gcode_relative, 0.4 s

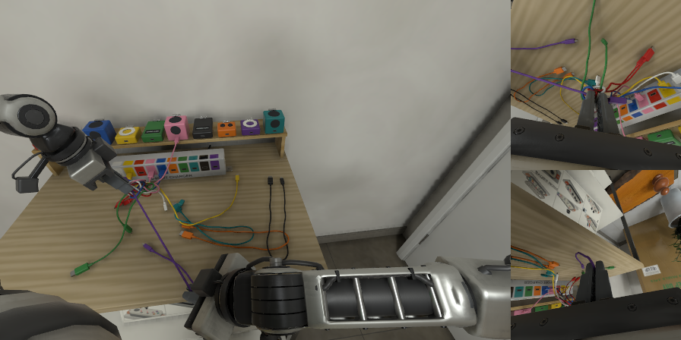R 204 200 74, -4 72 -70, -100 -6 -1, 2. L 306 443 146, 30 -15 -94, 44 90 0, 7. Base. Head 25 42. Camera 116 35 506, 67 31 -67, 42 -91 0

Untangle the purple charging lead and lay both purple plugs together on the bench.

T1 G91 G1 X0.0 Y0.0 Z0.0 A0.0 B0.0 C0.0 S0.2
T2 G91 G1 X0.1 Y0.0 Z-0.2 A1.5 B-0.3 C-0.2 S4.5
